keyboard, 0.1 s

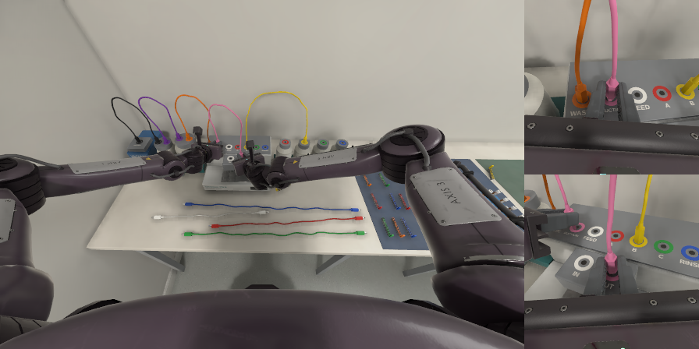R -83 523 503, -36 42 83, 91 0 40, 14. L -194 516 572, 17 43 89, 98 0 -19, 14. Base. Head 0 52. Camera 674, 0 79 61, 100 0 0

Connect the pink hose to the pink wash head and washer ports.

R> x6 L> d1 r2 w1 x7
